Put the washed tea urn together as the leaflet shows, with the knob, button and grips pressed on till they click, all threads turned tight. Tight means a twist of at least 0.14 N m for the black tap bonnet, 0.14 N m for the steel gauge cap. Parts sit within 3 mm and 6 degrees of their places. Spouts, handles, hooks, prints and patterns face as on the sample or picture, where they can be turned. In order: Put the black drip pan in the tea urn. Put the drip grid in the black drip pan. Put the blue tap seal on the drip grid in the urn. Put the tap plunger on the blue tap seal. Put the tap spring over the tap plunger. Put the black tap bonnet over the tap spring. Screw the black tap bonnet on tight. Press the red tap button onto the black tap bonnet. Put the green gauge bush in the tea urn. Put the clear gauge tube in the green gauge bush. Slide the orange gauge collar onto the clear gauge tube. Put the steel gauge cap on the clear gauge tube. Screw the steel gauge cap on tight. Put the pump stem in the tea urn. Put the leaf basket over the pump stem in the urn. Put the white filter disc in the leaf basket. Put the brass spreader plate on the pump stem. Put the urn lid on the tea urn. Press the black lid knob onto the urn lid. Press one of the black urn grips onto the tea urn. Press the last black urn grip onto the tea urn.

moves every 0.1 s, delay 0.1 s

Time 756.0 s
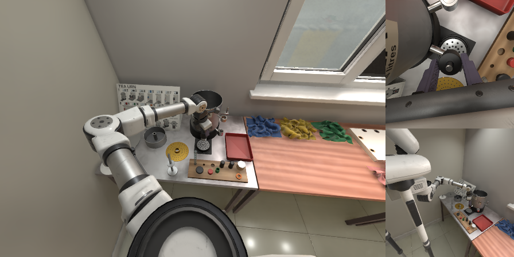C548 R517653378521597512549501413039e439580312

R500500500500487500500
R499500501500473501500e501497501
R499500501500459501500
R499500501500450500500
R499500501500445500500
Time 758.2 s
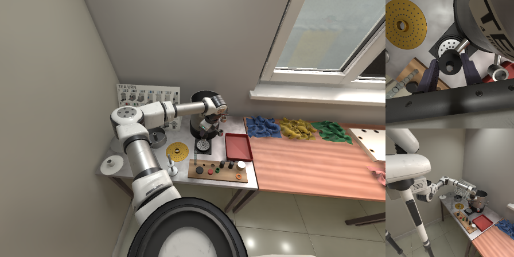C548 R516654378481597515561500579039e452580323

R500500501500527500500
R501500501500541499500
R501500501500550499500
R501500501500555500500
R502500501500556500500
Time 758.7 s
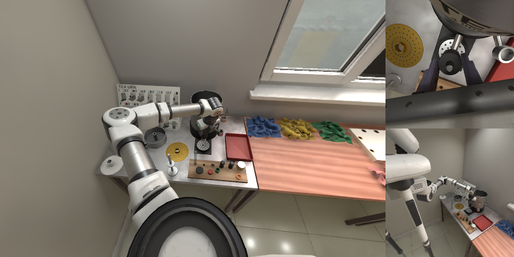C548 R516654378490597522592500540039e447578319

R502500500500556500500
R502500500500556500500
R502500499500556500500
R501500499500555500500e491509493
R501500499500549500500
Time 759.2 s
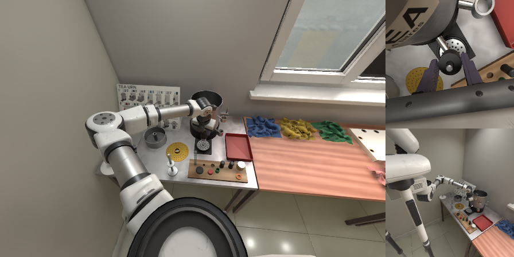C548 R517654378512597520586501448039e440578313

R501500499500539500500
R501500499501523500500
R500500500501510500500
R500500500
hold
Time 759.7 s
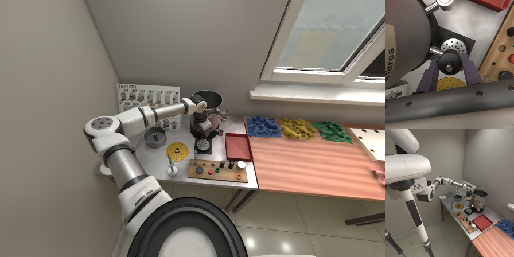C548 R517654377521597512547501412039e439581312

hold
R500500500500501500510
R500500500500501500509
hold
hold
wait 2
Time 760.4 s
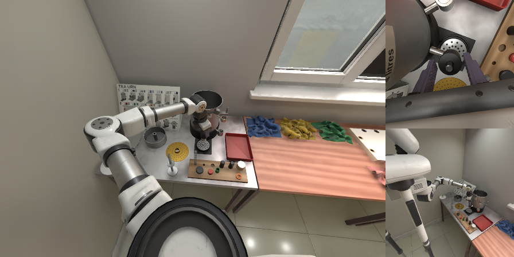C548 R517654378521597512546501411048e439581312

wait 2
R500489500
R499479499
R495472496500497500500
R491475490499494500500
R491483481499491501500
